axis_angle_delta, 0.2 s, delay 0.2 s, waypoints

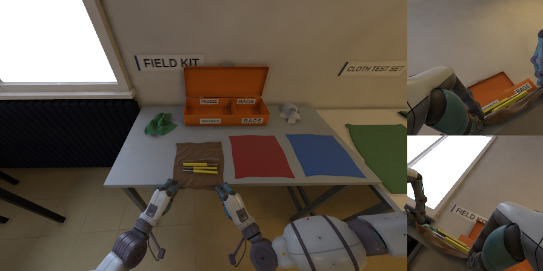R 475 -68 831, 79 38 -48, 44 21 87, 0, tips 20 49 154, 26 64 155, 6 61 155. L 489 118 834, 79 -38 -48, -43 20 -88, 0, tips 21 -51 154, 32 -66 156, 6 -61 155. Base. Head 0 45. Camera 196 0 1448, 71 0 -71, 0 -100 0

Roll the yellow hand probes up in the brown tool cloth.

right position: 0.6 -0.4 1.0; rotation: -0.06 1.00 -0.01 8.0; thumb: 0.5 2.7 -1.1; index: 0.3 -1.9 -0.7; middle: 0.1 -0.7 -0.4
left position: 0.4 0.2 1.0; rotation: 0.06 1.00 0.00 7.9; gripper: 0.1; thumb: 0.3 -2.7 -1.1; index: -0.3 1.9 -0.8; middle: 0.1 0.8 -0.4
base: 0.0 0.0 0.0
